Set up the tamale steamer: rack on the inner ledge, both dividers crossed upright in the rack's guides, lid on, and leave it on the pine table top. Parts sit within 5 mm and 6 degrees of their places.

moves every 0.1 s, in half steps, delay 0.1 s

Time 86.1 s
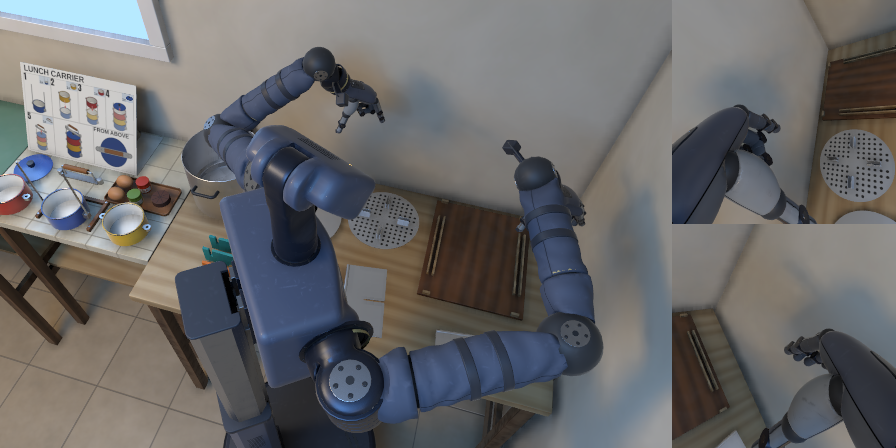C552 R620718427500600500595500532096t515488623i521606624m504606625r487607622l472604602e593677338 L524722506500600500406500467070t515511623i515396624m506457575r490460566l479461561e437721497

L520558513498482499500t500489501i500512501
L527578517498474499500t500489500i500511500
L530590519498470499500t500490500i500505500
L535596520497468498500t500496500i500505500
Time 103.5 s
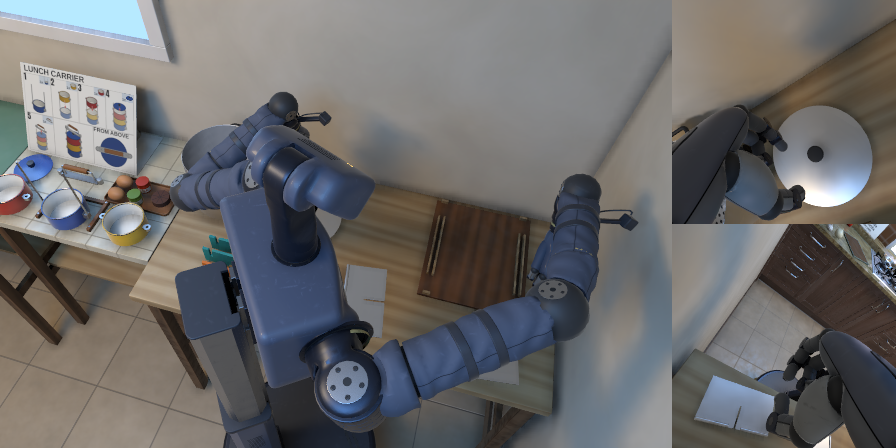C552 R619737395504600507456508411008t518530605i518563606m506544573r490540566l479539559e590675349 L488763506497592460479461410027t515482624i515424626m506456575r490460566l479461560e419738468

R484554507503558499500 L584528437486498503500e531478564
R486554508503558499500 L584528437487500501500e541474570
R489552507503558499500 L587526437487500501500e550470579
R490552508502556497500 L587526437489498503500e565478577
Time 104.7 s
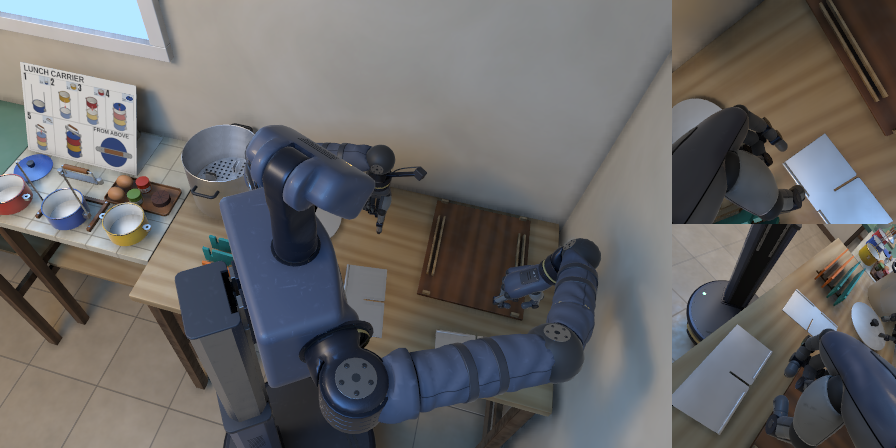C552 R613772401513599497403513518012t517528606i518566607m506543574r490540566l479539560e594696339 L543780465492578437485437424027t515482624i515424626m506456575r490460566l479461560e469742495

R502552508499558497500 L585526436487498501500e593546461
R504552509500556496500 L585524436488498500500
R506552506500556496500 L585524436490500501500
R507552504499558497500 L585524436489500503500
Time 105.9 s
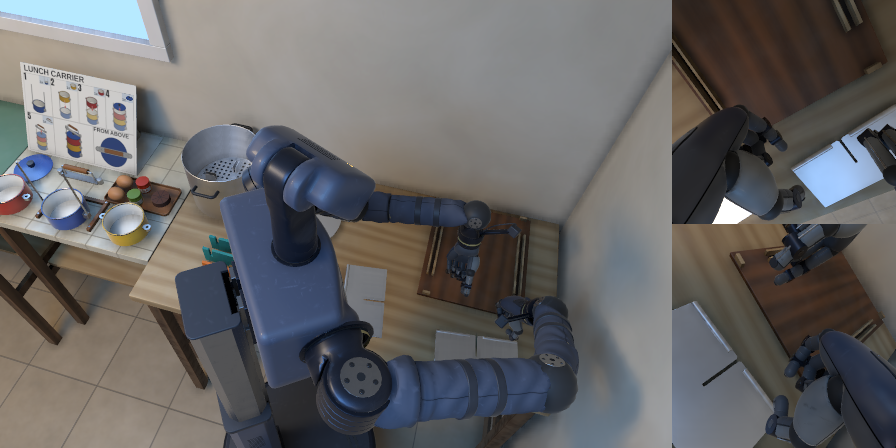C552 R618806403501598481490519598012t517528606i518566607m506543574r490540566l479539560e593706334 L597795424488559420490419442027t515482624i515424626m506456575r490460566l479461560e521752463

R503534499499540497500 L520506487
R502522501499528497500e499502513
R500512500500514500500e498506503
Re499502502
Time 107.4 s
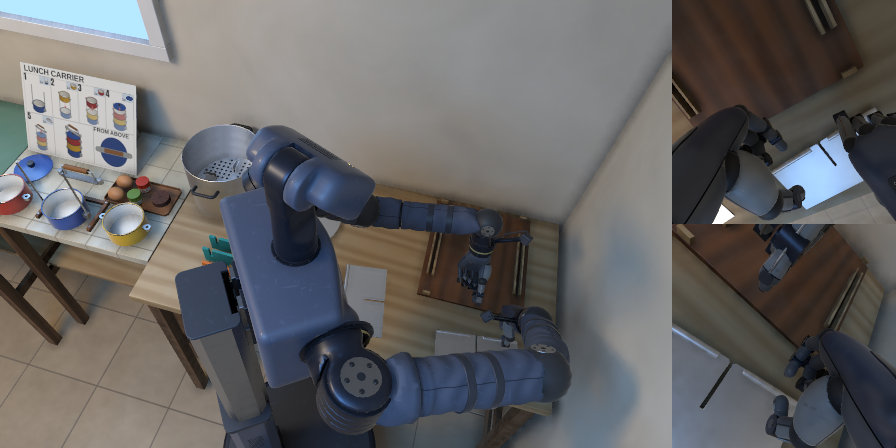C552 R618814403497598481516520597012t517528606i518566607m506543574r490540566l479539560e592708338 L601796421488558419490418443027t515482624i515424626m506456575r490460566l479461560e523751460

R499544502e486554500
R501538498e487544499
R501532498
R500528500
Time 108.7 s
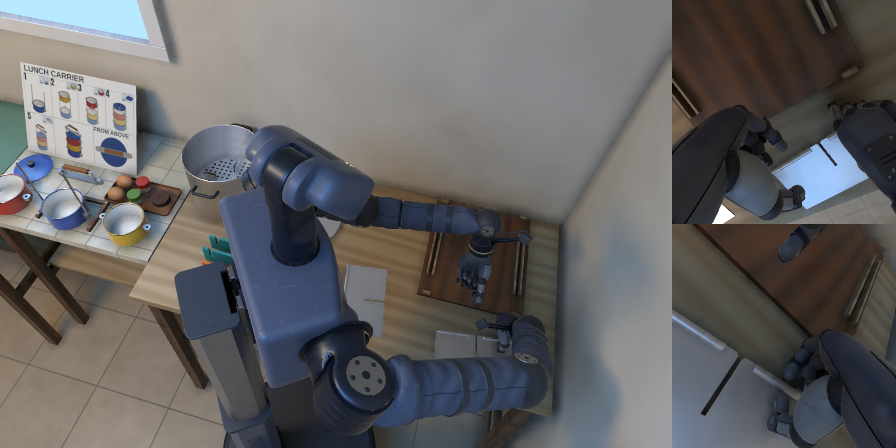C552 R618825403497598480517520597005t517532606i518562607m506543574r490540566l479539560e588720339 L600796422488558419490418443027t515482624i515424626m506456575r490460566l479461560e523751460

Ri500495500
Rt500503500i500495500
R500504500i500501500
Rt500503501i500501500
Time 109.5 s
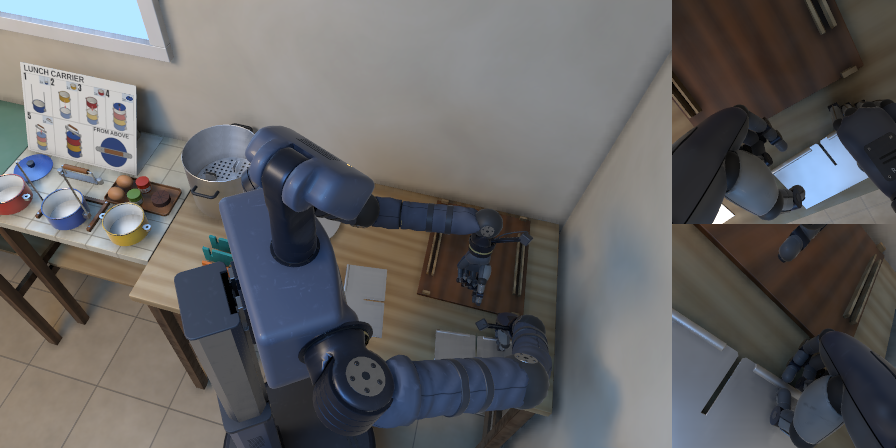C552 R618825403497598480517520597000t517537606i518560608m506543574r490540566l479539560e588720339 L600796421488558419490418443027t515482624i515424626m506456575r490460566l479461560e524751460

Rt500502501
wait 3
Rt501502498i501494497m500500499r500500499l500500499
Rt502508495i502489494m500500497r500500497l500500497
Rt502513492i503485490
Ri503486491m500500497r500500497l501500497
R498498499497500501500t502514492i503485491m500500497r500500497
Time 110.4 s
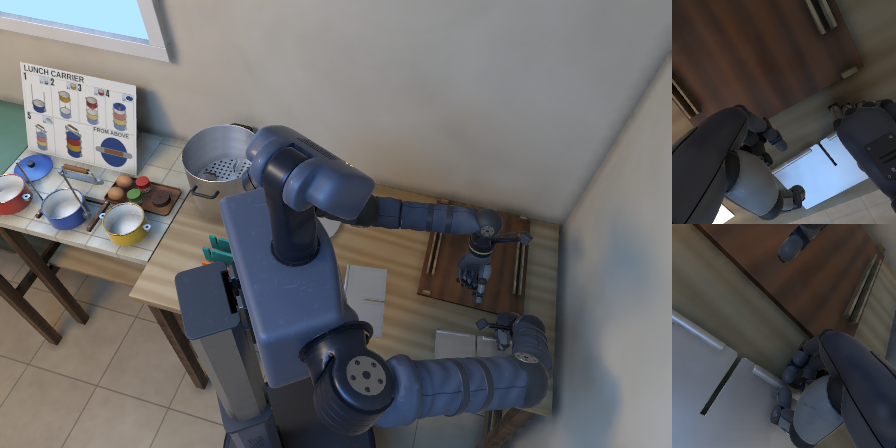C552 R619825403497598480517520597000t518538605i519558608m506544571r490540563l479539557e588720339 L600796422488558419490418443027t515482624i515424626m506456575r490460566l479461560e523751460

R498492499494500501500m500500497r500500497l501501498e502492504
R498484499m500500497r500500497l500500498e504488493
R499478497503500499500e508486479
R499474494515500498500t502515491m500500497r500501497l500500498
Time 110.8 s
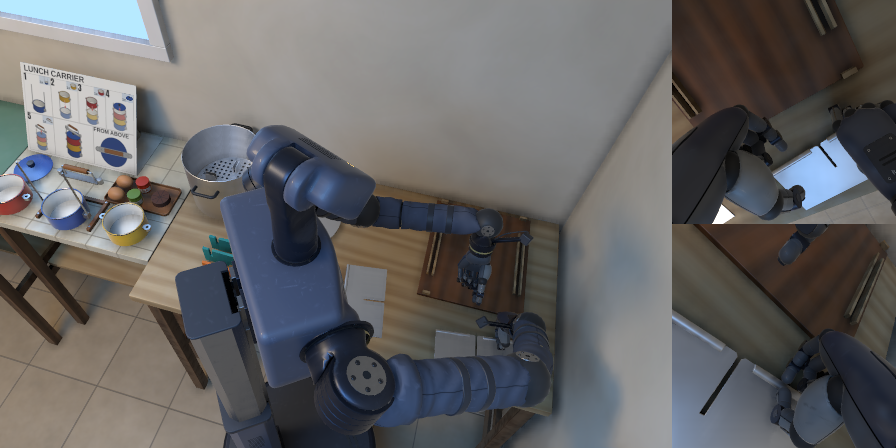C552 R618823403496598478516522596000t517537606i518558608m506544568r491540560l479540554e589718338 L601796422488558419490418443027t515482624i515424626m506456575r490460566l479461560e523751460

R498470492527500495500
R497464486536500495500m500500497l500501498
R496460483542500493500m500501498r499501499 L500502496
R497460479542500493500 L499512478
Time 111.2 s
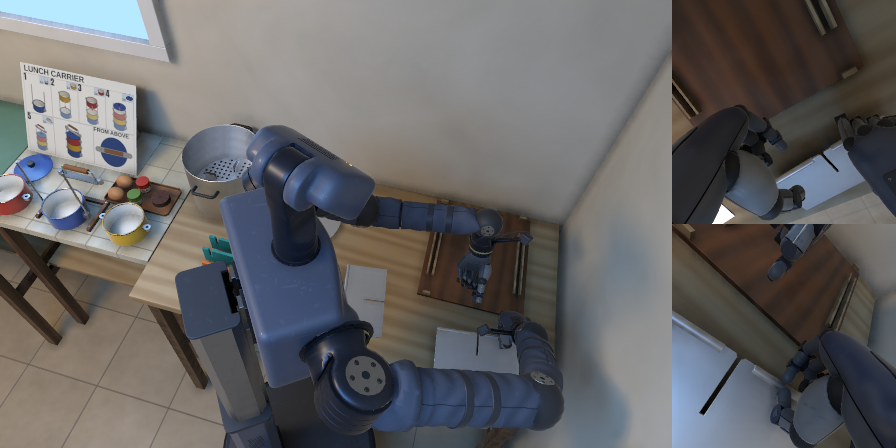C552 R618817402500600499517501599000t517537606i518558608m506544564r491541557l479540552e590718320 L601796422488558419490418443027t515482624i515424626m506456575r490460566l479461560e524751460

R497464479539500494500 L501520458
R497472479532500494500m500501499r500501499l500501499 L501524453498500499500
R497480482524500496500 L501520461
R499490490513500499500 L499512478
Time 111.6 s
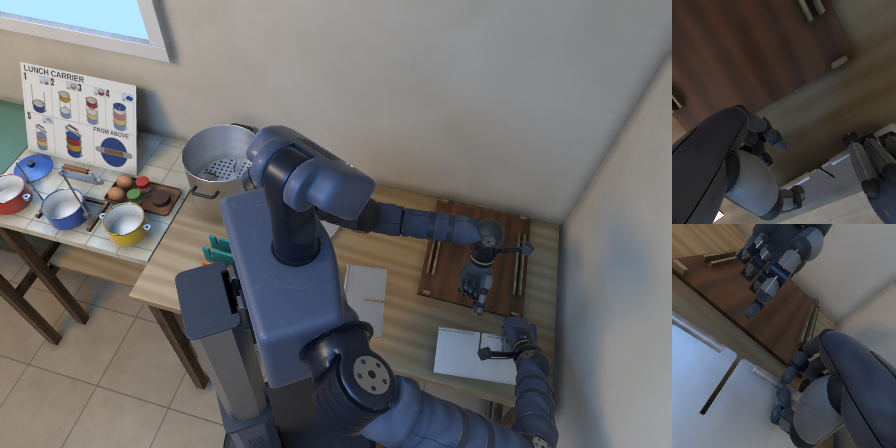C552 R617809399505597525516475595000t517537606i518558608m506545563r490542556l478541551e582730302 L601800413488557419490418444027t515482624i515424626m506456575r490460566l479461560e524753455

hold
R500500504502500501500
hold
L500500500
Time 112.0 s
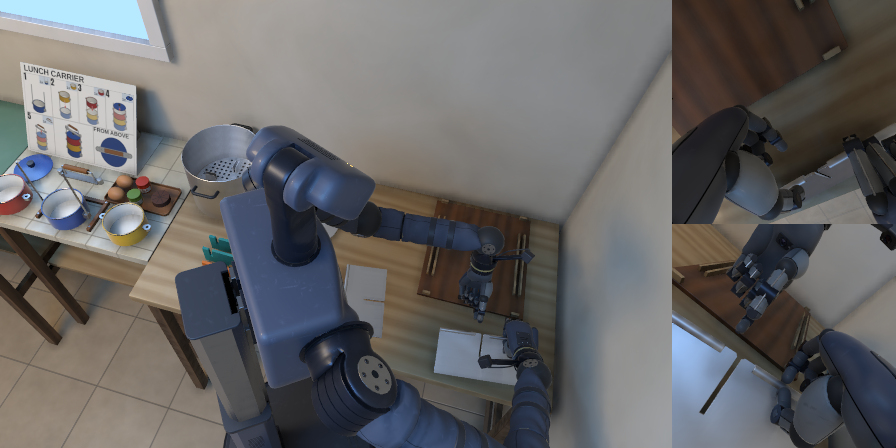C552 R618809398505596529516471594000t517537606i518558608m506545563r490542556l478541551e580731301 L601801412489557419490418444027t515482624i515424626m506456575r490460566l479461560e524753455

R498500499 L500502496t501496500i500504500
L497508479504500500500i500505500
L491516461507498500500t500496500i500505500
L491522454t500496500i500505500
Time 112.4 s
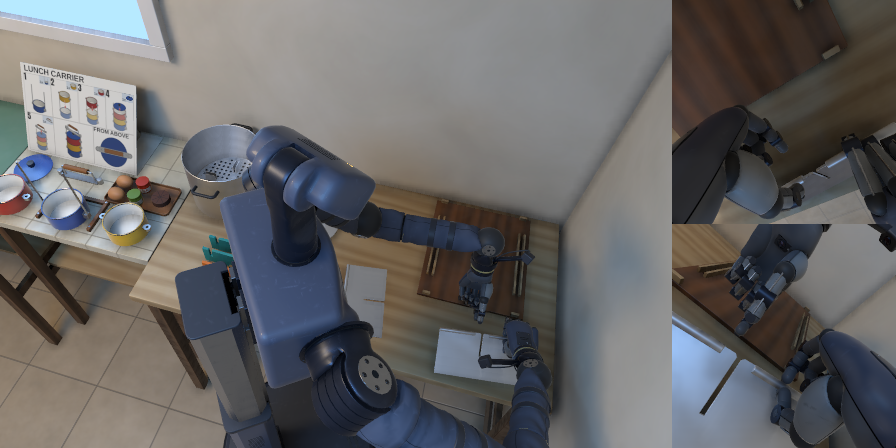C552 R618809398505596529516471594000t517537606i518558608m506545563r490542556l478541551e580731301 L601803409489559420490419442022t515479624i515428626m506456575r490460566l479461560e524754452

L492524457503500499500i500505500
L493526462t500497500i500506500
L494524468t500497500i500506500
L496514483t500496500i500506500
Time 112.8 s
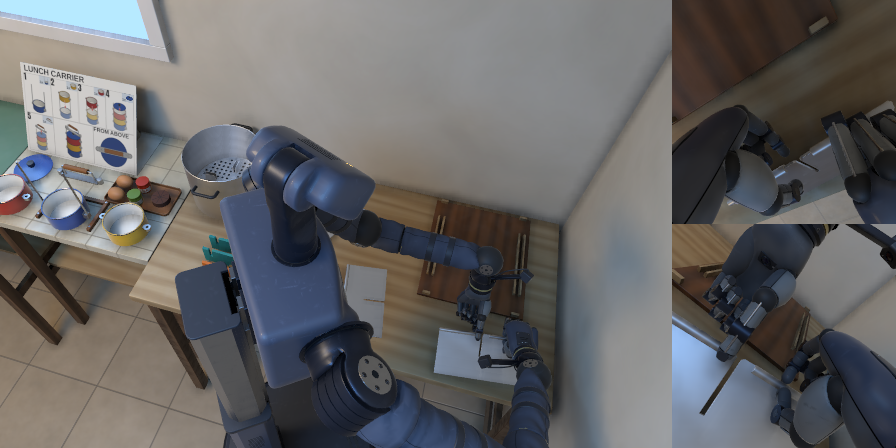C552 R617809398505596529516471594000t517537606i518558608m506545563r490542556l478541551e580731301 L599808400489560421490420441015t515476624i515434626m506456575r490460566l479461560e524756447

Lt500496500i500506500
Lt500496500i501506500
Lt500496500i501506500m500500499
Lt500496500i501506500
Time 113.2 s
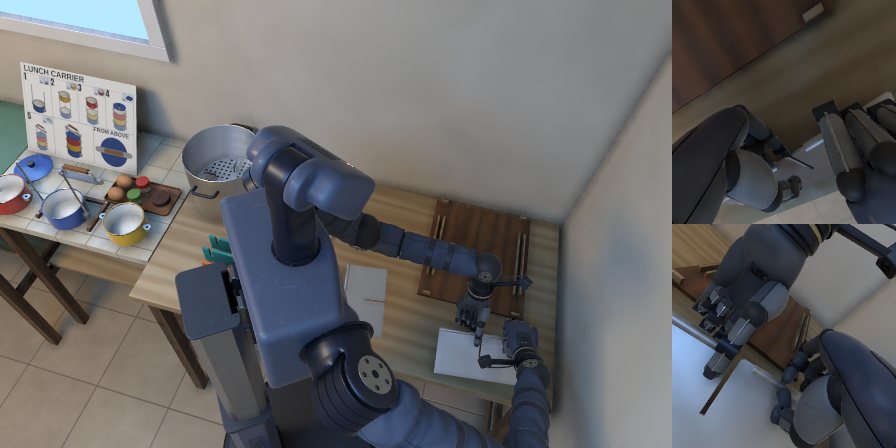C552 R617809398505596529516471594000t517537606i518558608m506545563r490542556l478541551e580731301 L599809399489560421490420441007t515471624i516441626m506456575r490460566l479461560e524756447

Lt499496500i500506500
Lt499496500i500505499
Lt500496500
Lt500495500
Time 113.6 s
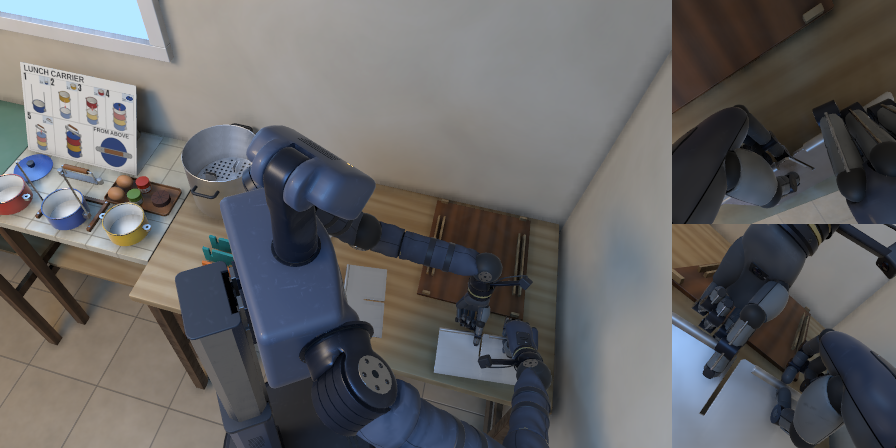C552 R617809398505596529516471594000t517537606i518558608m506545563r490542556l478541551e580731301 L599809399489560421490420441000t515466624i516447626m506456574r490460566l479461560e524756447

Lt500495500i500501500
Lt500495500
Lt501496499i501506498l500500499
Lt502489496i503515494m500500498r500500497l500500497
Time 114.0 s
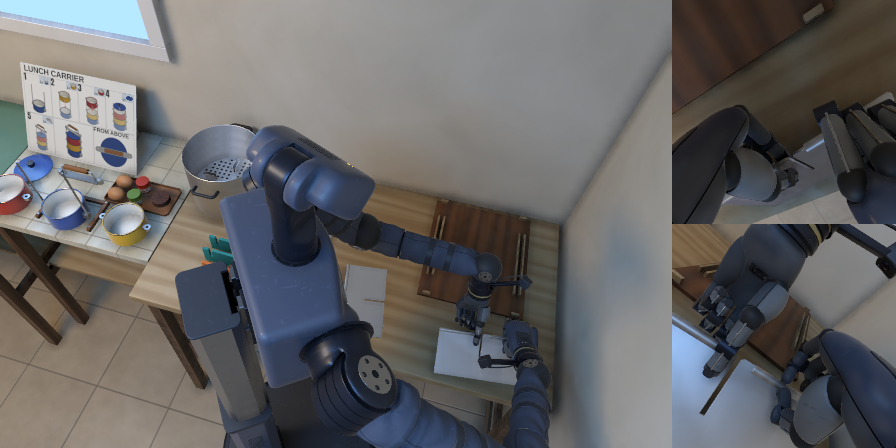C552 R617809398505596529516471594000t517537606i518558608m506545563r490542556l478541551e580731301 L599809399489560421490420441000t515462625i516447626m506456574r490460566l479461560e524756447

Lt502481492i504522490m500500497l501500497
Lt502480491i504522489m500500497r500500497
Lt502479491i503522489m500500497r500500497l501499497
Lm500500497
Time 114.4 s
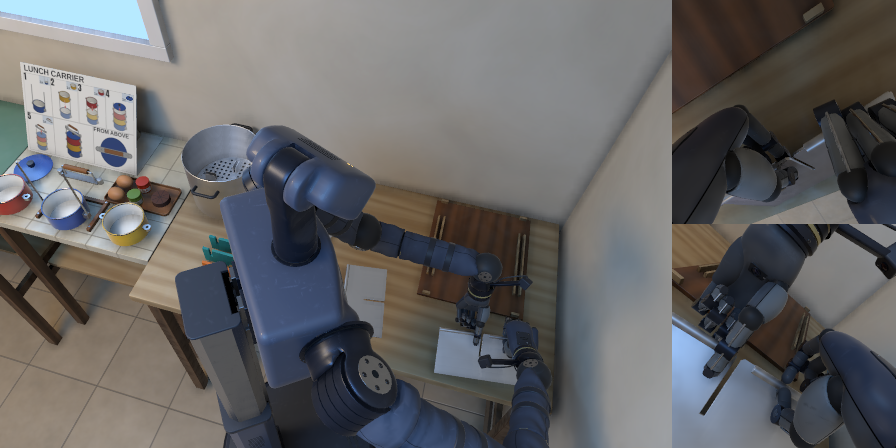C552 R618809398505596529516471594000t517537606i518558608m506545563r490542556l478541551e580731301 L599809399489560421490420441000t515461624i517449625m506456570r491460562l479461556e524756447

Li504522490m500500497r500500497l500500498
Rt501512493i502489494r500501500 Lm500500497r500500497l500500498
Rt501504498i501496498
Rt500499500i500501500r500499500 Lm500500497r499499497l500499498
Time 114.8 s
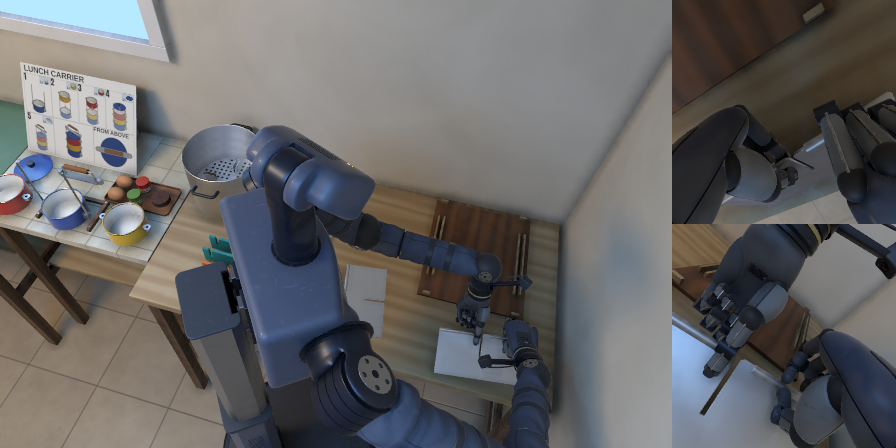C552 R617809398505596529516471594000t517537606i518558608m506545563r490543556l478541551e580731301 L599809399489560421490420441000t515461624i517449625m506456567r491460559l479460553e524756447

Rt500498500i500502500r500499500
Rt500496500i499504500
Rt500493501i499507500m500499503r500499502l500499501 Lm500499498r500499499l500499499
Rm500499506r500498503l501498505
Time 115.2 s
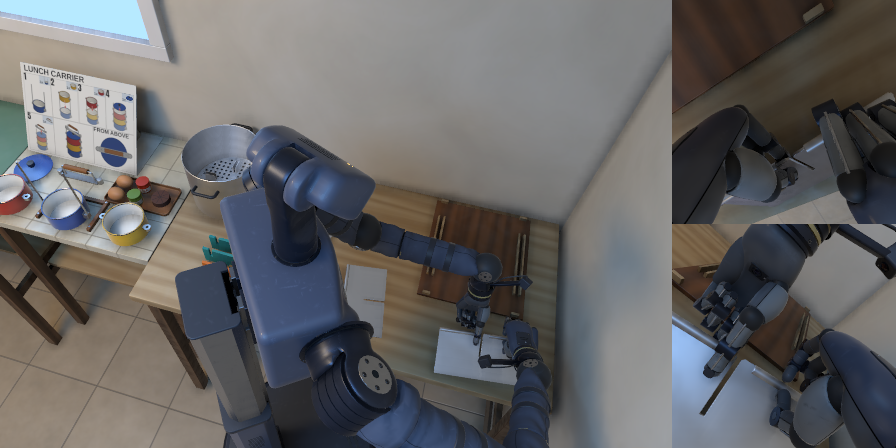C552 R617809398505596529516471594006t517533606i518562608m506545563r490541557l478541551e580731301 L599809399489560421490420441000t515461624i517449625m506456564r490459557l478459552e524756447

Ri500503500r500499506l500499504
R498496499t500498500m500500506l500499503 Lr500498499
R496472491m500500505r500500503l500500502
R493446481500498500500m500499505r500500502
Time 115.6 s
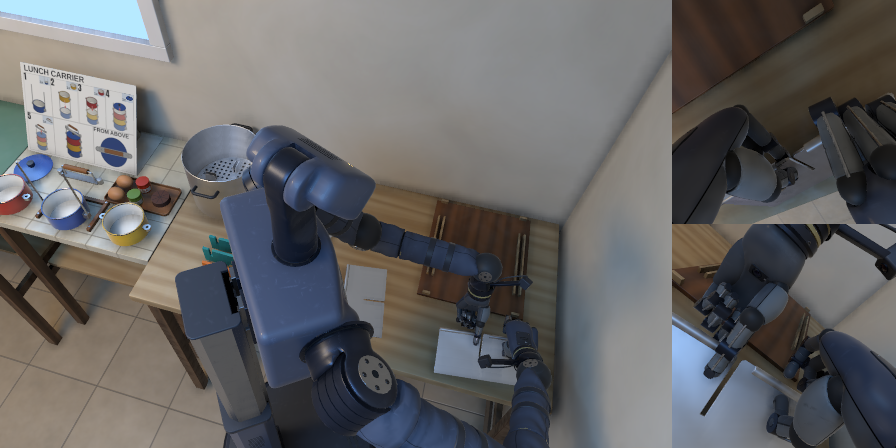C552 R617807398505596529516471594011t517529607i518565608m506544571r490540562l478539556e581729299 L599809399489560421490420441000t515461624i517449625m506455563r490457556l478458551e524756447

R478430467498486499500r500500502l501500502
R457428456496470500500r500500502
R439436447493456500500r500500502l500500502
R428446445493446500500l500500502 L498494499502502501500
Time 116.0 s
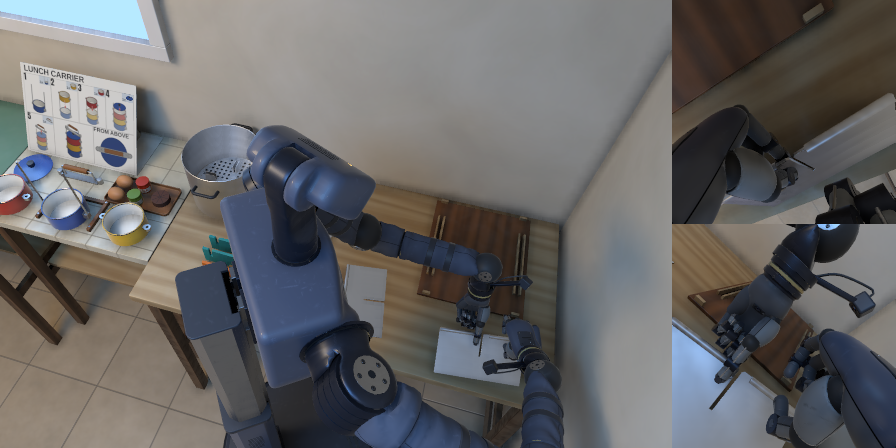C552 R609792389500596527498474596010t517529607i518565608m506543574r490540565l479539558e581718288 L599809399489560421490420441000t515461624i517449625m506455563r490457556l478458551e524756447

R424452445493442500500 L498470499506512499500e512488510
R423454447491440499500 L498442499512524496500e521478516
R423452447491440499500 L497416501516536493500e531468522
R423452447491442499500 L497398505520544491500e543450537
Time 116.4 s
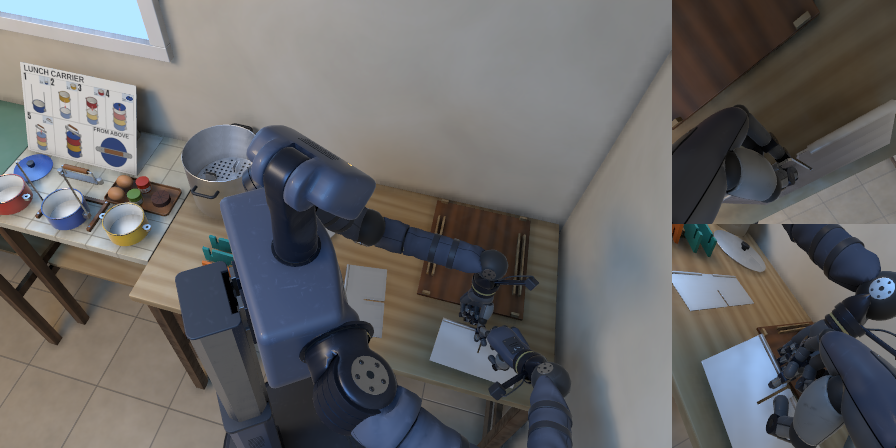C552 R592782377492598519457479588010t517529607i518565608m506543574r490540566l479539559e579712281 L598799399478567429478425437000t515461624i517449625m506455563r490457556l478458551e528752449

R424454448492444497500 L495394518522548488500e549430561
R430458454493448496500 L492398535520550487500e545416575
R444468462495458497500 L485410554518550486500e528414586
R459476472496470500500 L481420568517550485500e509428584
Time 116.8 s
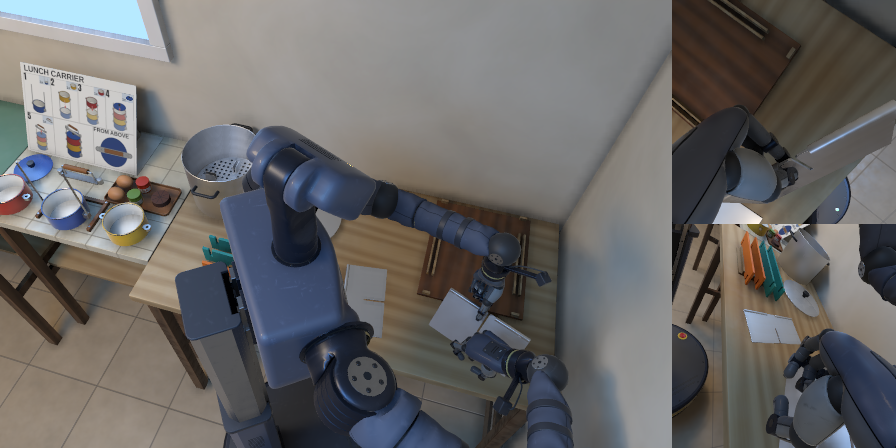C552 R578773366490599511428485568010t517529607i518565608m506543574r490540566l479539559e578707277 L595778406464580451448440439000t515461624i517449625m506455563r490457556l478458551e536736465

R476488485497482501500 L478432580515548484500e485448580
L476442587512546481500e468460581
L471450591510544480500
R499500502 L469456591509544482500
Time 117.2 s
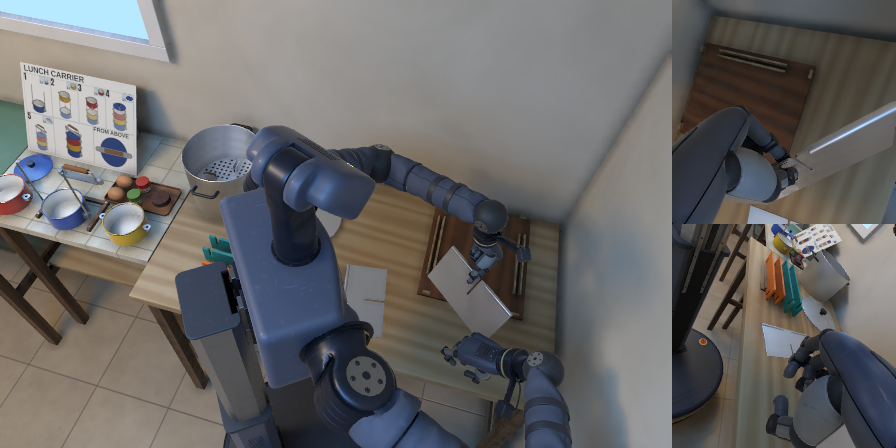C552 R575772364489599509423486562010t517529607i518565608m506543574r490540566l479539559e577706276 L590766425463589473423455456000t515461624i517449625m506455563r490457556l478458551e530726482

R499498502 L469454594507544481500
L469452591504546479500
L468448589502548478500
L465446586500548477500
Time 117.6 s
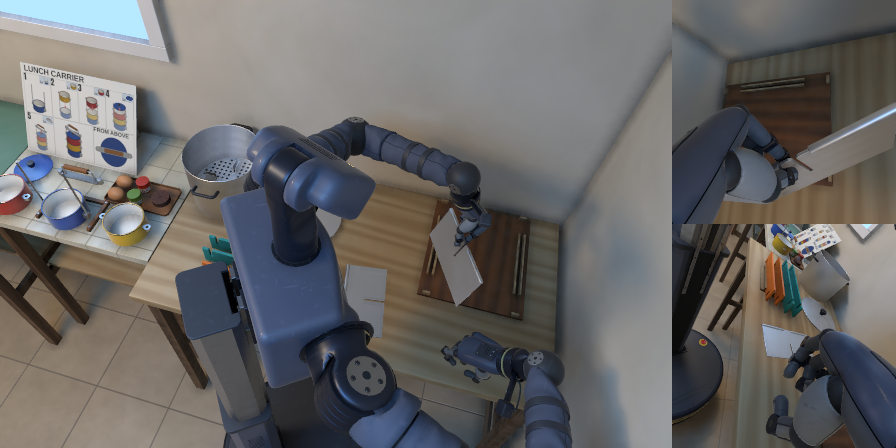C552 R575772364489599509423485562010t517529607i518565608m506543574r490540566l479539559e578706276 L584756445471595489406470484000t515461624i517449625m506455563r490457556l478458551e514720499

L461444584499550476500
L459442580497550475500
L456440574494550475500
L453442567492550476500
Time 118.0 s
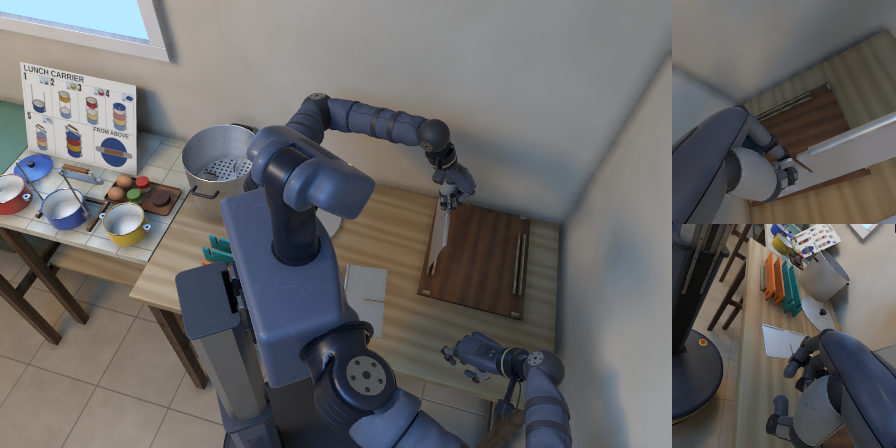C552 R575772365489599509423485562010t517529607i518565608m506543574r490540566l479539559e578706276 L575744463487599495403488520000t514461624i517449625m506455563r490457556l478458551e490711510

L457458558489548479500
L462480545490544482500
L476506527491536485500
L490524512493526489500
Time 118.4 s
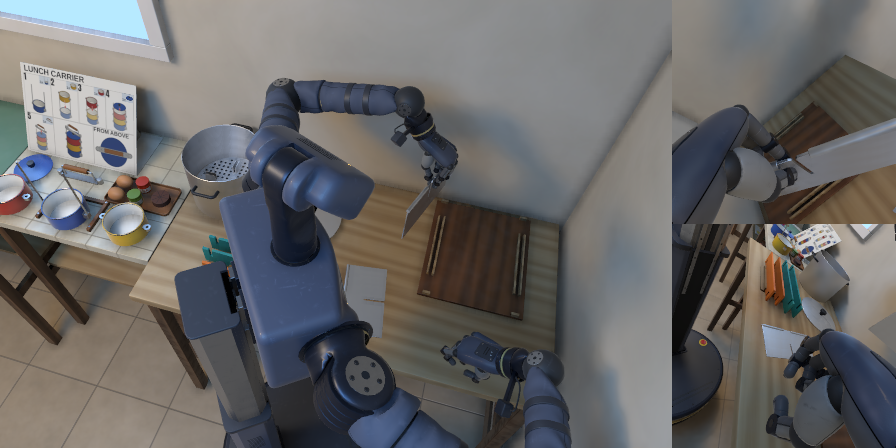C552 R575772365489599509423485562010t517529607i518565608m506543574r490540566l479539559e578706276 L568739472499600491414504550000t514461624i517450625m506455563r490457556l478458551e473705512

L498520503496514495500
hold
Lt505479492
hold
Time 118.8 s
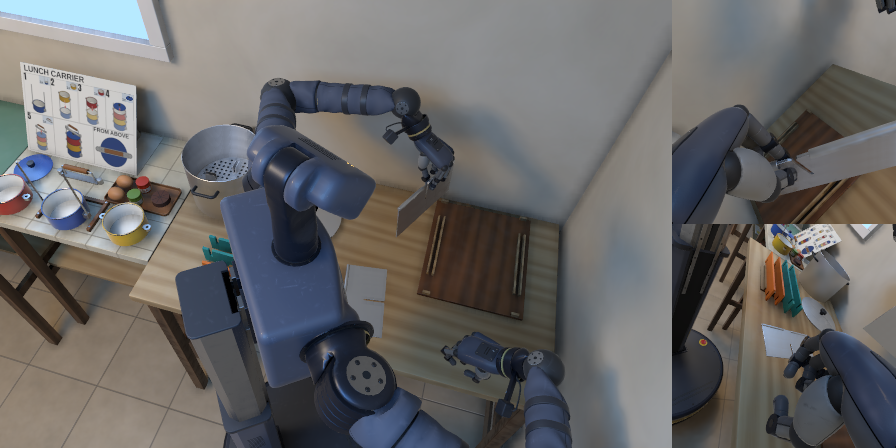C552 R575772364489599509423485562010t517529607i518565608m506543574r490540566l479539559e578706276 L568742473501599489417507556000t514461624i517450625m506455563r490457556l478458551e472706512

hold
L500500500
hold
L501502498
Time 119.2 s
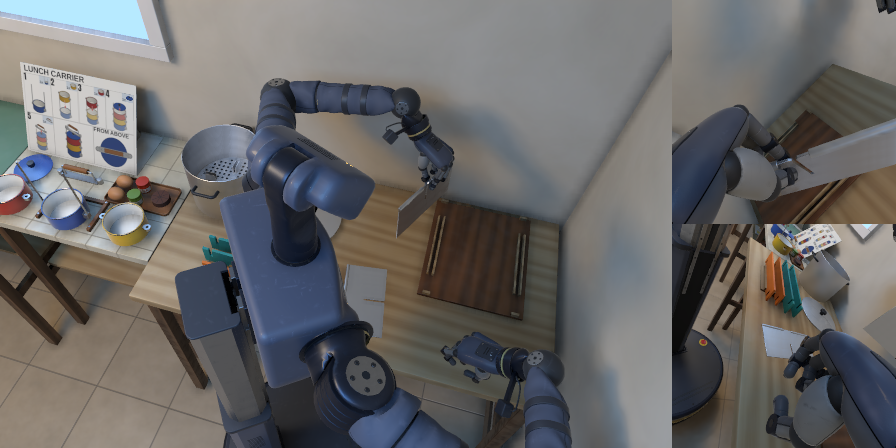C552 R575772365489599509423485562010t517529607i518565608m506543574r490540566l479539559e578706276 L568742473501599489417507556000t514461624i517450625m506455563r490457556l478458551e472706512

hold
hold
hold
B498500503
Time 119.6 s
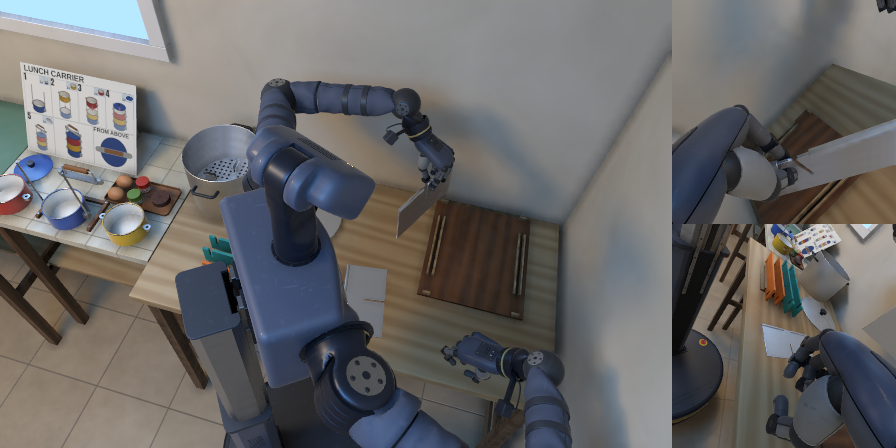C552 R575772364489599509423485562010t517529607i518565608m506543574r490540566l479539559e578706276 L568742473501599489417507555000t514461624i517450625m506455563r490457556l478458551e472706512

B492500514
B484500531
L490496501 B476499547
R490496501 B470498559
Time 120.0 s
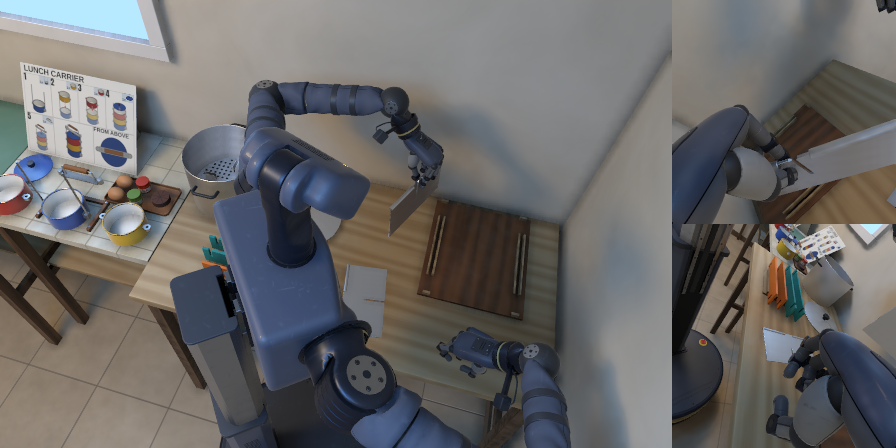C552 R570772370488599509418485556010t517529607i518565608m506543574r490540566l479539559e579706282 L555742477501599489413506549000t514461624i517450625m506455563r490457556l478458551e456706509

L487496501 B465498567
R494498501 B463498570
B463498570
B465498568
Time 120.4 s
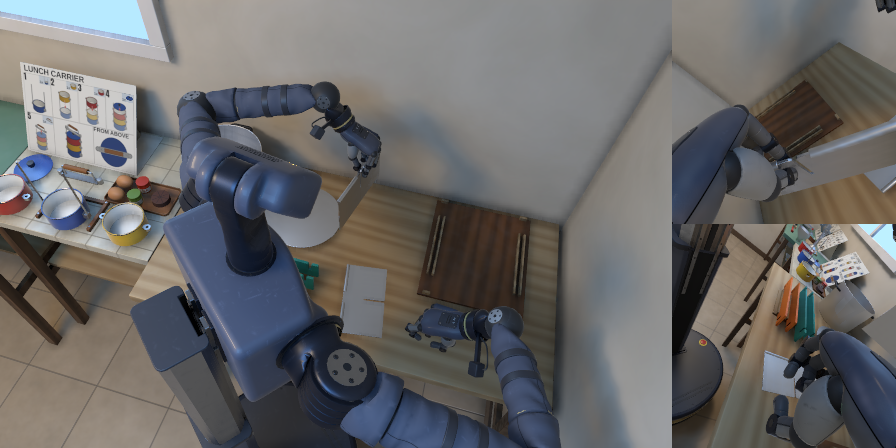C552 R553772383487599506409486538010t517529607i518565608m506543574r490540566l479539559e581706299 L516742485504599490405507530000t514461624i517450625m506455563r490457556l478458551e413706495

B468498560
R503500499 B474499549
R503500499 B482499534
L507498500 B490499518
